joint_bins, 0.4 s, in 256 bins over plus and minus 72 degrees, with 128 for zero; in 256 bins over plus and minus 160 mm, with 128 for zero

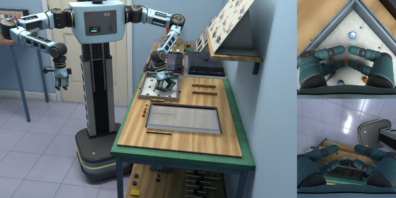R joints 84 76 -101 125 -102 77 65, 372 -290 110, -1 -1 -100, -97 26 0, 28, tips 19 -22 109, 19 22 109, -19 23 109, -19 -23 109. L joints 68 68 -104 117 -142 59 -7, 448 301 26, 39 11 -91, 26 -97 -1, 5, tips 19 11 109, 19 -10 109, -19 -11 109, -19 11 109. Torso joints 735. Base. Camera 1775 -388 777, -81 35 -47, 38 92 2

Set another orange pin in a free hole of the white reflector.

128 128 128 128 128 128 128 65 128 128 128 128 128 128 128 128 128 128 128 128 128 128 128 128 128 128 128 34 128 132 129 128 124 128 128 125 128 128 132 128 128 128 128 128
